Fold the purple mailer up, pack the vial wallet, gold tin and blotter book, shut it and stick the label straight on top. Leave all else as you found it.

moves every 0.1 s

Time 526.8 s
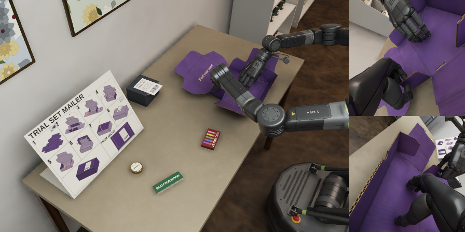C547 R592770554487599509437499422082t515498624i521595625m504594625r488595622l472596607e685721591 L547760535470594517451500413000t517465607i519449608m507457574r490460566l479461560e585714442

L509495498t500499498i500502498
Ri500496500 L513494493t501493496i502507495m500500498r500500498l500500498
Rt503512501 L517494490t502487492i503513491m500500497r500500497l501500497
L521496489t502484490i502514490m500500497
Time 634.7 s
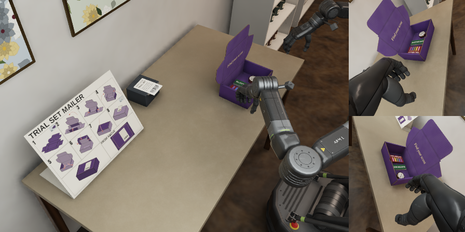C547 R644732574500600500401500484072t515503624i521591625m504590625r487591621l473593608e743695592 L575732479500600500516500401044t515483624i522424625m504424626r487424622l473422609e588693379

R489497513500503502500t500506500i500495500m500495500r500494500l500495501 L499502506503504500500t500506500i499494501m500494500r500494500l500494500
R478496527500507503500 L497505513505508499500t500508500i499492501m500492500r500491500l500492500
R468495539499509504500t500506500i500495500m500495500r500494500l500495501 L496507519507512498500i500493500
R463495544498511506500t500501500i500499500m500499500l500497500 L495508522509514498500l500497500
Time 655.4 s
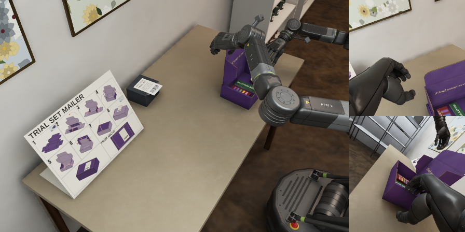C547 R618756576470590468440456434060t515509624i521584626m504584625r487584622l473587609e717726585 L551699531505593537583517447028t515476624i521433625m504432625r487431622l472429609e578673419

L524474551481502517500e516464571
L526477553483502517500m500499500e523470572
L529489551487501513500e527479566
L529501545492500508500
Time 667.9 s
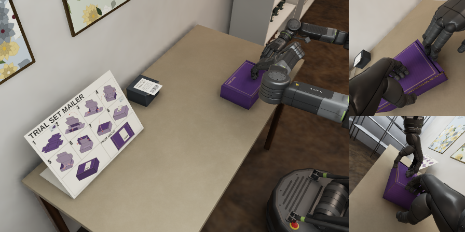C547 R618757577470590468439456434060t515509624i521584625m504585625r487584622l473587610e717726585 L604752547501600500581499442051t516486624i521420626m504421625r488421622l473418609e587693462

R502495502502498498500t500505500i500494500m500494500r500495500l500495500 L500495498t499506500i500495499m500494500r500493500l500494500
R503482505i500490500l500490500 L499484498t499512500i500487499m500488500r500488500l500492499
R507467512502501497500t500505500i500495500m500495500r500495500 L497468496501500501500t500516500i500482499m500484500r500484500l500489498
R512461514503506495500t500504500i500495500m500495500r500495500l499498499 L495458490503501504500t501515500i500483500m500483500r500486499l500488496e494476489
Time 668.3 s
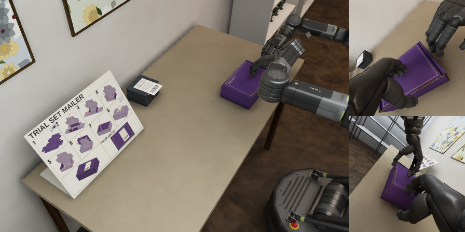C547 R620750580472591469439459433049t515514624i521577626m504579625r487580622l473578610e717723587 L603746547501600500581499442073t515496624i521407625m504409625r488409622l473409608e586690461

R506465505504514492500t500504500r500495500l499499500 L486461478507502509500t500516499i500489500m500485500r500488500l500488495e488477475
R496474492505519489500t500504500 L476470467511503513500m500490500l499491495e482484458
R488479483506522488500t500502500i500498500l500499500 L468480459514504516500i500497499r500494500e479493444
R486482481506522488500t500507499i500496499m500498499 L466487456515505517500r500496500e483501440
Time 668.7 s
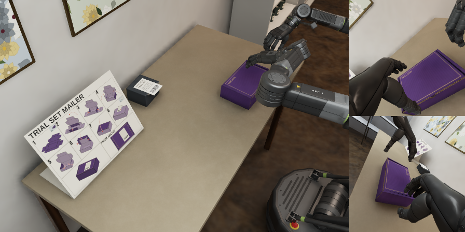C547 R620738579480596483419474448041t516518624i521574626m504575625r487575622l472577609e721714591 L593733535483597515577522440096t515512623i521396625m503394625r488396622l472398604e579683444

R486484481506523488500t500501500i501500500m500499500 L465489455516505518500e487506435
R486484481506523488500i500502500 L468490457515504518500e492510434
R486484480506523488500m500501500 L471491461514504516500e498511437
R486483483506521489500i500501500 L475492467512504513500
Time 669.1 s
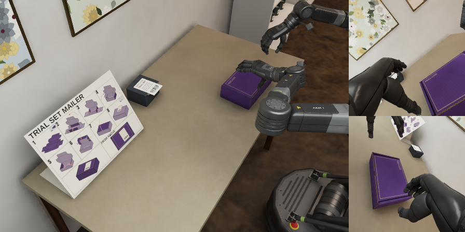C547 R614732572494600497403494477039t515520624i521574625m504574625r487575622l472577609e714706592 L579727517460584537562554444096t515512623i521394624m503394625r488393622l472399604e576686416

R492491489504513493500 L486497480506502508500
R498496496501505498500 L495499494502500503500
L501500501
hold
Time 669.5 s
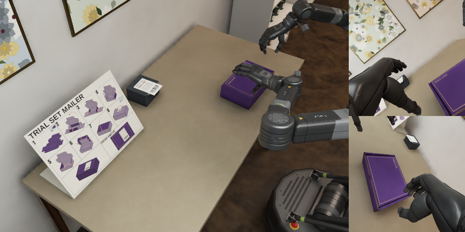C547 R612730569500600500401500489040t515519624i521574625m504574625r487575622l472577609e708703592 L574727512455579543557562446096t515512623i521394624m503394625r488393622l472399604e577688408

R501499500
hold
hold
hold
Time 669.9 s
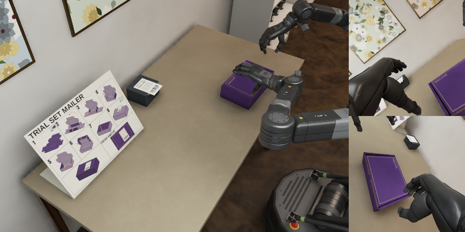C547 R612730569500600500401500489040t515519624i521574625m504574625r487575622l472577609e708703592 L575727512455579542557562446096t515512623i521394624m503394625r488393622l472399604e577688408

Li501500500m501500500r500507501l500498499
Li502500500m502500500r500534498l501515505
Lr501561474l505547498
Li502500500m502500500r502554452l507561473
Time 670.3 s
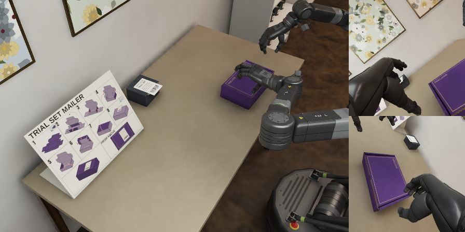C547 R612730569500600500401500489040t515519624i521574625m504574625r487575622l472577609e708703592 L575727512455579542557562446096t515512623i523394624m505394625r490445608l476433607e577688408

Lr500529450l504543452
Ll501514460
Ll500501483
Lr501500498l501500498
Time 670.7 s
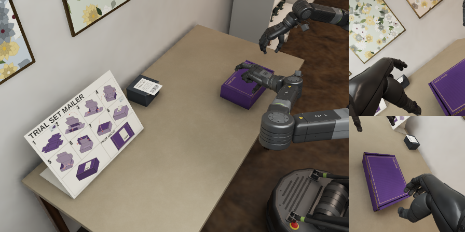C547 R612730569500600500401500489040t515519624i521574625m504574625r487575622l472577609e708703592 L575727512455579542557562446096t515512623i524395624m506394625r490460568l479462563e577688408

Lr501500498l501500498
Ll501500498
hold
Ll500499499 B502501495
Ll500499499 B508504481
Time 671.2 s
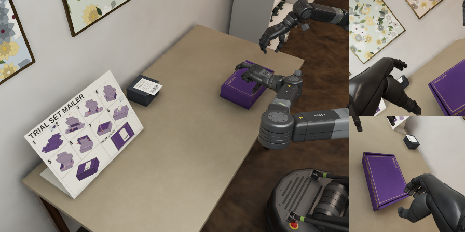C547 R613729570500600500400500490040t515519624i521574625m504574625r487575622l472577609e708703592 L575727514456579543557562445096t515512623i524395624m506394625r490460566l479461560e577688408

B516507465
B519509458
B516508465
B509504481
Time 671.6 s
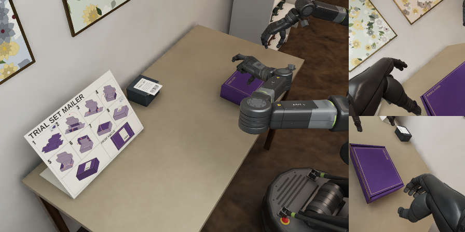C547 R616730581501600500400501501040t515519624i521574625m504574625r487575622l472577609e715703591 L572728529461579547551561439096t515512623i524395624m506394625r490460566l479461560e564688423

hold
hold
hold
hold
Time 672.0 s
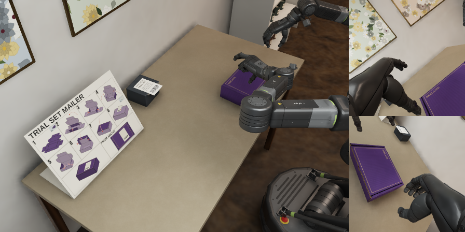C547 R618729581500600500400500501040t515519624i521574625m504574625r487575622l472577609e716703592 L574726528461579548550562440096t515512623i524395624m506394625r490460566l479461560e563688425

hold
hold
hold
hold
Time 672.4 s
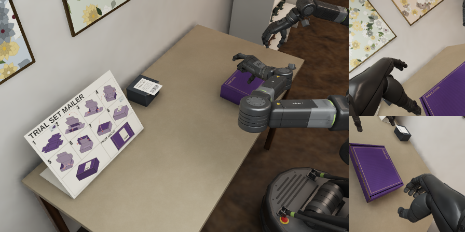C547 R617730581500600500400500501040t515519624i521574625m504574625r487575622l472577609e715703592 L573727529461579547550561439096t515512623i524395624m506394625r490460566l479461560e563688425

hold
L483501498501498501500t500498500i500504501m500502500
L464503496502495502500t500493501i500512501m500508500
L453504494503493503500t500488501i500516501m500512500
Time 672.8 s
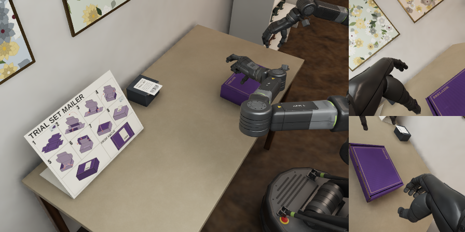C547 R617730581500600500400500501040t515519624i521574625m504574625r487575622l472577609e715703592 L563728528457577547552563443092t515508624i524403625m506399625r490460566l479461560e563689421

L450504494503493504500t500489501i500513500m500512500e501502485
L448505494503493504500i500512500m500512500e501501488
L448504495503493504500t500494500i500513500m500512500
L448504495503492504500t500494500i500513500m500512500
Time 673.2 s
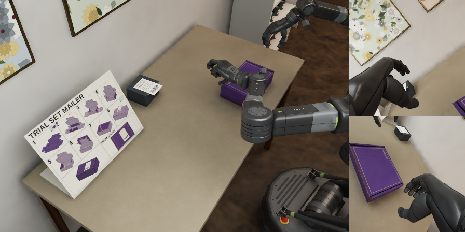C547 R617730581500600500400500501040t515519624i521574625m504574625r487575622l472577609e715703592 L540730525448573545554569451064t515497625i524420625m506415625r490460566l479461560e564691416

L448504494504492504500t500492500i500512500m500512500
L449504494504493504500t500490500i500505500m500512500e500505501
L449504494503493504500t500489500i500505500m500510500e500505504
L449503495503493504500t500489500m500505500e499505510
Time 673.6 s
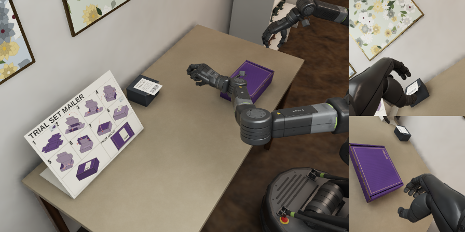C547 R617729581500600500400500501040t515519624i521574625m504574625r487575622l472577609e715703592 L517732522439568542555574460041t515485625i524429625m506429625r490460566l479461560e564694416

L449505495504492504500t500489500m500503500
L451510496504493505500t501494499i499504499m500504499l500500499
L454516497504494506500t500499500i499500500m500501500l501500500
L464527499506495509500t500499500l501500500e502526526
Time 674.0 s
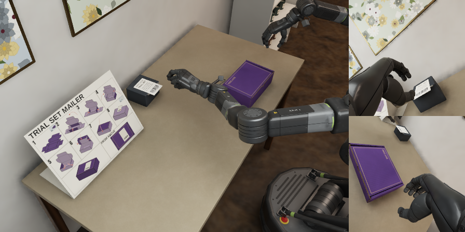C547 R617730581500600500400500501040t515519624i521574625m504574625r487575622l472577609e715703592 L495738520430560539552580470032t515478624i523432625m506432625r490460566l479461559e564699422

L475538501507497511500t501489498i500503499m500504499r500500498l500500499e505533530
L487538503506499510500t500498500i501499500m500499500r499500500l499500500e508533528
L495530503505499508500r500500501
L500515502m500497501r500500501l500500501
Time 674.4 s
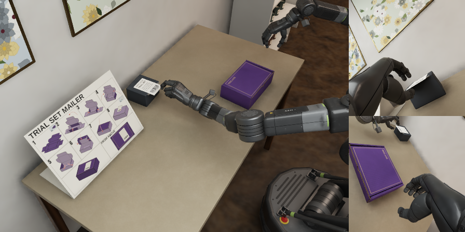C547 R617730581500600500400500501040t515519624i521574625m504574625r487575622l472577609e716703591 L489752521422547542542588478029t515475624i524431625m506431625r490460566l478461559e566712433

L502505500
hold
hold
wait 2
L502498500
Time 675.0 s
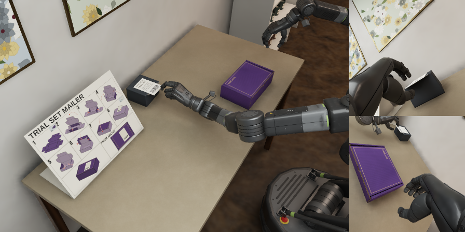C547 R617730581500600500400500501040t515519624i521574625m504574625r487575622l472577609e716703591 L489753521422547542542588478031t515476624i524431625m506430625r490460566l478461560e567713434

hold
L502498500
hold
hold
hold
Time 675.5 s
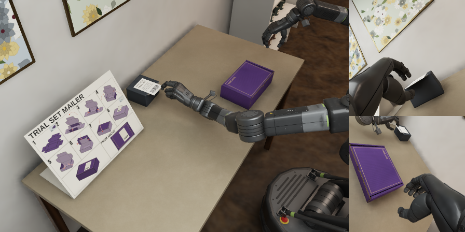C547 R617730581500600500400500501040t515519624i521574625m504574625r487575622l472577609e716703591 L490753521422547542542588478031t515476624i524431625m506430625r490460566l478461560e567713434

L493501503
L486504507
L482504510
L482502510500500501500
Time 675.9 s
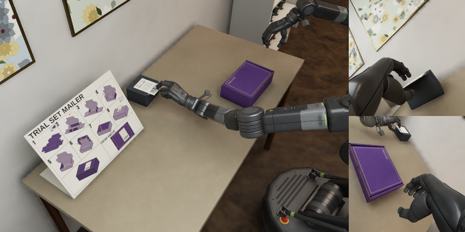C547 R617730581500600500400500501040t515519624i521574625m504574625r487575622l472577609e716703591 L484755524422547542542588478031t515476624i524431625m506430625r490460566l478461560e568715441

L485499508
L490498506
L496498502500500500500
L500498500
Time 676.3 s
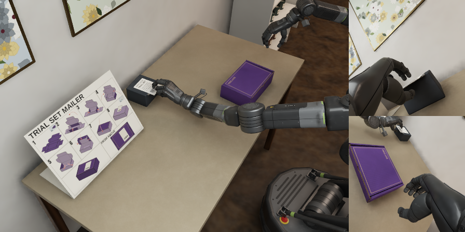C547 R617730581500600500400500501040t515519624i521574625m504574625r487575622l472577609e716703591 L479755527422547542541588478031t515476624i524431625m506430625r490460566l478461560e571717448

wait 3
Lt500497500i500502500m500503500
Lt500494500i500504500m500505500
Lm500505500
Lt500495500i500504500m500505500
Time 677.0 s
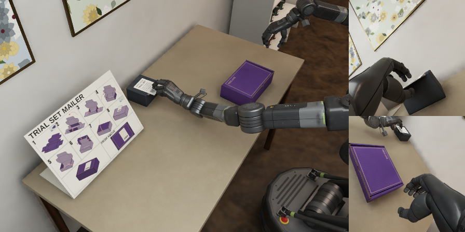C547 R617730581500600500400500501040t515519624i521574625m504574625r487575622l472577609e716703591 L479755527422547542541588478022t515471624i524434625m506435625r490460566l478461560e570717448

Lt500496500i500504500m500505500
Lt500496500i500504500m500505500
Lt500496500i500504500m500505500
Lt500496500i500504500m500505500
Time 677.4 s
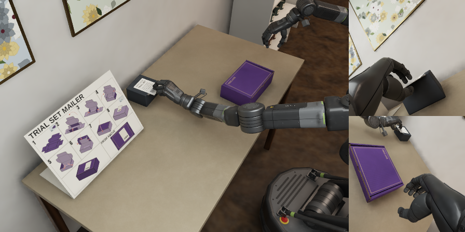C547 R617730581500600500400500501040t515519624i521574625m504574625r487575622l472577609e716703591 L479755527422547542541588478012t515467624i524438625m506441625r490460566l478461560e570717448

Lt500496500i500504500m500505500
Lt500496500i500504500m500506500
Lt500496500i500504500m500506500
Lt500495500i500505500m500502500
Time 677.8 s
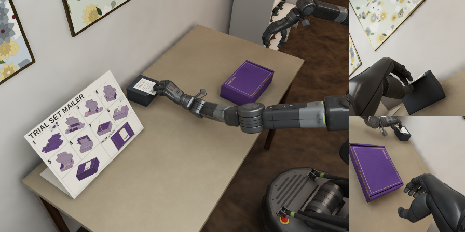C547 R617730581500600500400500501040t515519624i521574625m504574625r487575622l472577609e716703591 L479755527422547542541588478003t515463625i524443625m506446626r490460566l478461560e570717448

Lt500500499i500505500m500500499
Lt500500499i500505500
Lt501487496i499504498m499508496r500500499l501500499
Lt502475491i497508496m499513494r500500497l501500497
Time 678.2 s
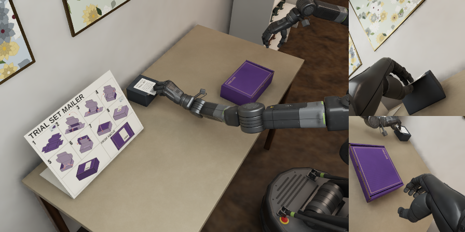C547 R617730581500600500400500501040t515519624i521574625m504574625r487575622l472577609e716703591 L479755527422546542541589478001t515463624i524447626m506447625r490460566l479461560e570717448

Lt504466484i496512493m498517491
Lt504470485i496514493r500500497l501500497
Lt503473486m497519489r500500497l501500497
Lr500500497
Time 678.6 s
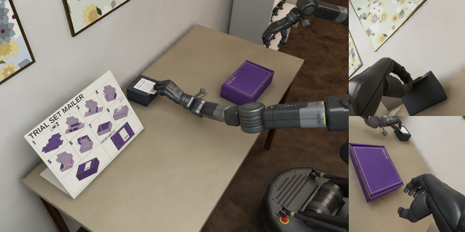C547 R617730581500600500400500501040t515519624i521574625m504574625r487575622l472577609e716703591 L479754527422546542540589478000t515458623i522447625m508446626r490460562l479461556e570717448

Lt503474487r500500497l500500498
Lr500500497l500500498
hold
Lr500499498l500499498
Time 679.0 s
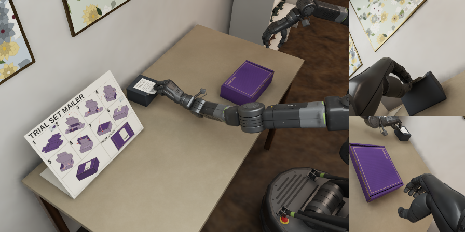C547 R617730581500600500400500501040t515519624i521574625m504574625r487575622l472577609e716703591 L479754527422546542540589478000t515458623i522447625m506447626r491460558l479461553e570717448

hold
L501498499
L501494499r499499499l500499499
L500489499
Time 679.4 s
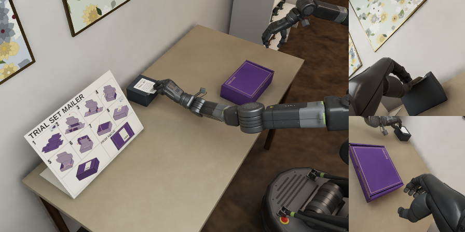C547 R617730581500600500400500501040t515519624i521574625m504574625r487575622l472577609e716703591 L479753527422546542541589478000t515457623i522447624m506448625r490459557l479459551e570717447

L500485499
L501481499r500498499l500499499
L500478500e495486494
L499474501e494484495
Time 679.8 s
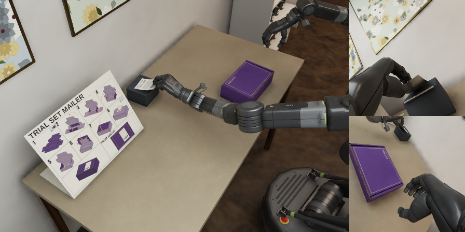C547 R617730581500600500400500501040t515519624i521574625m504574625r487575622l472577609e716703592 L478745527422547542541589478000t515457623i522447625m506449625r490457556l478458551e568712444

L499472501e494484493
L499469501e495484492
L499466500e495483492
L502466499
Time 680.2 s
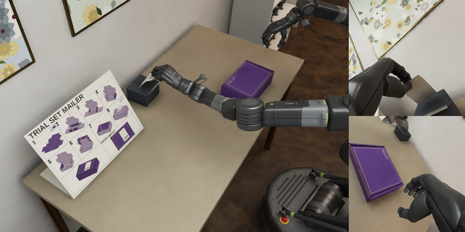C547 R617730581500600500400500501040t515519624i521574625m504574625r487575622l472577609e716703592 L478731528422547542541588478000t515457623i522447625m506449625r490457556l478458550e565705440

L504472498
L504483499
Lt503475488
hold
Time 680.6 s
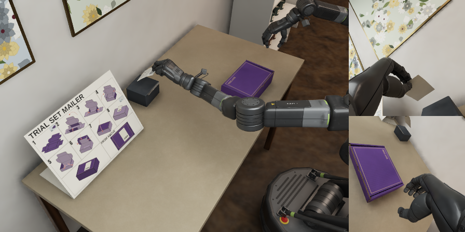C547 R617730581500600500400500501040t515519624i521574625m504574625r487575622l472577609e716703592 L479726527422547542541588478000t515457623i522447625m506449625r490457556l478458550e564701437

hold
B497497502
B489488509
B479476519
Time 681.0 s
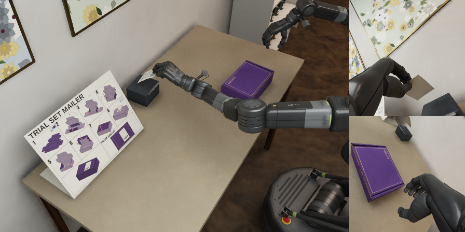C547 R618730580501600500400501499040t515519624i521574625m504574625r487575622l472577609e717703592 L480727524422547540542588479000t515457623i522447625m506449625r490457556l478458550e567701436

B471466526
B467461529
B468462528
L499501500t502475488i499513494m498517489 B474469523
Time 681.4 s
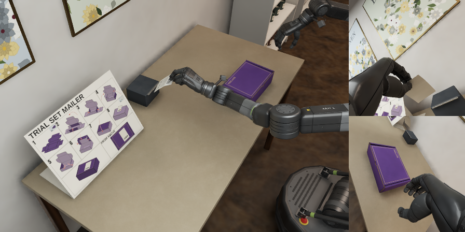C547 R632729577500600500400500491040t515519624i521574625m504574625r487575622l472577609e727703597 L500724509418546534542589482000t515457623i522447625m506449625r490457556l478458550e590701428

B483480515
hold
Lt501475488i497511495m498518489
hold
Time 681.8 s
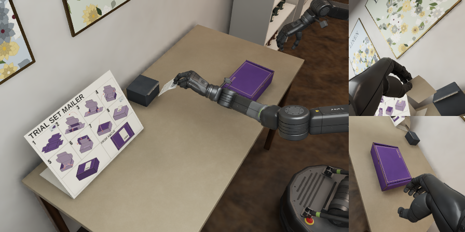C547 R633730576500600500401500489040t515519624i521574625m504574625r487575622l472577609e729703598 L501726506418547532544588483000t515457623i523447625m506449625r490457556l478458550e598701427

hold
hold
hold
hold
